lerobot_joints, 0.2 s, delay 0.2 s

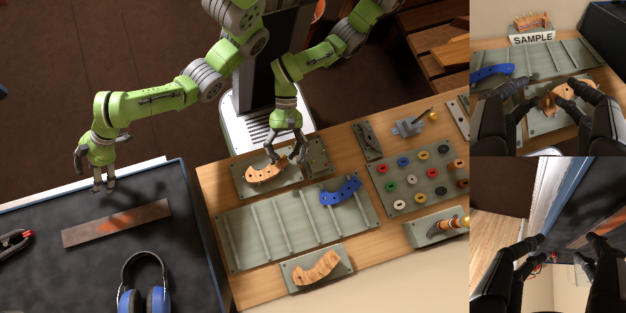R joints 64 -15 76 72 35 -117 -46, 296 -676 167, 20 -58 -79, 94 34 0, 65, tips 18 -12 146, 18 69 147, -18 52 147, -18 -9 146. L joints -67 -29 56 93 111 98 -76, 397 -144 87, 78 -22 -59, -27 -96 1, 60, tips 18 38 147, 18 -38 147, -18 -20 146, -18 20 146. Torso joints 680. Base. Camera 637 -368 1082, -28 8 -96, 30 95 -1
{"right_j1.pos": 63.7, "right_j2.pos": -14.6, "right_j3.pos": 75.9, "right_j4.pos": 71.8, "right_j5.pos": 35.1, "right_j6.pos": -117.1, "right_j7.pos": -46.1, "right_grip.pos": 52, "right_thumb_x.pos": 18.1, "right_thumb_y.pos": -11.9, "right_thumb_z.pos": 146.5, "right_index_x.pos": 18.4, "right_index_y.pos": 69.5, "right_index_z.pos": 146.9, "right_middle_x.pos": -18.4, "right_middle_y.pos": 52.2, "right_middle_z.pos": 146.6, "right_ring_x.pos": -18.4, "right_ring_y.pos": -9.5, "right_ring_z.pos": 146.5, "left_j1.pos": -66.9, "left_j2.pos": -29.2, "left_j3.pos": 56.0, "left_j4.pos": 92.8, "left_j5.pos": 110.9, "left_j6.pos": 97.6, "left_j7.pos": -76.2, "left_grip.pos": 47, "left_thumb_x.pos": 18.4, "left_thumb_y.pos": 38.1, "left_thumb_z.pos": 147.0, "left_index_x.pos": 18.4, "left_index_y.pos": -37.7, "left_index_z.pos": 146.6, "left_middle_x.pos": -18.4, "left_middle_y.pos": -20.1, "left_middle_z.pos": 146.1, "left_ring_x.pos": -18.4, "left_ring_y.pos": 20.2, "left_ring_z.pos": 146.1, "t1.pos": 679.6, "forward.pos": 0.0, "left.pos": 0.0, "turn_left.pos": 0.0}

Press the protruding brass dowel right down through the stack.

{"right_j1.pos": 63.7, "right_j2.pos": -14.6, "right_j3.pos": 75.8, "right_j4.pos": 71.7, "right_j5.pos": 35.1, "right_j6.pos": -117.0, "right_j7.pos": -46.1, "right_grip.pos": 52, "right_thumb_x.pos": 17.3, "right_thumb_y.pos": -11.9, "right_thumb_z.pos": 146.5, "right_index_x.pos": 18.4, "right_index_y.pos": 69.7, "right_index_z.pos": 146.7, "right_middle_x.pos": -18.4, "right_middle_y.pos": 52.5, "right_middle_z.pos": 146.6, "right_ring_x.pos": -18.4, "right_ring_y.pos": -9.2, "right_ring_z.pos": 146.4, "left_j1.pos": -63.8, "left_j2.pos": -23.4, "left_j3.pos": 47.4, "left_j4.pos": 89.8, "left_j5.pos": 108.4, "left_j6.pos": 78.7, "left_j7.pos": -63.4, "left_grip.pos": 47, "left_thumb_x.pos": 18.4, "left_thumb_y.pos": 37.9, "left_thumb_z.pos": 147.0, "left_index_x.pos": 18.4, "left_index_y.pos": -37.2, "left_index_z.pos": 147.0, "left_middle_x.pos": -18.4, "left_middle_y.pos": -20.5, "left_middle_z.pos": 145.6, "left_ring_x.pos": -18.4, "left_ring_y.pos": 20.7, "left_ring_z.pos": 145.6, "t1.pos": 679.6, "forward.pos": 0.0, "left.pos": 0.0, "turn_left.pos": 0.0}
